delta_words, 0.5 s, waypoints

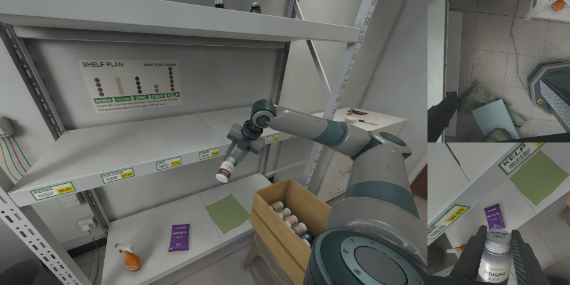R 75 377 558, -30 89 33, 86 41 -30, 37. L -711 2 -101, 0 100 0, 76 0 64, 128. Base. Head -40 28. Camera 1107, 0 46 89, 100 0 0

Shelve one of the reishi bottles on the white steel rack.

R left 189 up 114 near 12 tipaway 17 ccw 13 close 37 L right 0 tipaway 0 B500500500
